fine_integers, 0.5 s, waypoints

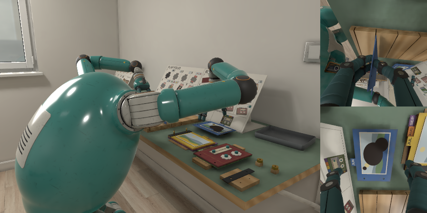R 547 -93 78, 1 0 -100, -100 -3 -1, 126, tips 0 -81 142, 12 79 144, -12 80 143. L 356 193 109, -6 -64 -76, 100 -3 -6, 0, tips 0 6 144, 12 -7 146, -12 -7 146. Base. Camera -255 -822 378, 55 80 -24, 83 -56 0
54709,-9330,7837,-22531,21839,-53,12610,0,-8103,14233,1151,7888,14362,-1152,8001,14329,35605,19332,10854,18492,18247,-7325,0,0,606,14430,1152,-694,14606,-1152,-663,14606,0,0,0

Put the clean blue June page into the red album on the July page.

48126,-8360,15802,-24359,19722,60,12610,0,-8066,14259,1151,7861,14372,-1152,7952,14310,37474,12171,12220,16298,21943,-13726,39,0,-1766,12920,1152,1183,13629,-1151,1239,13640,-5,2,-1
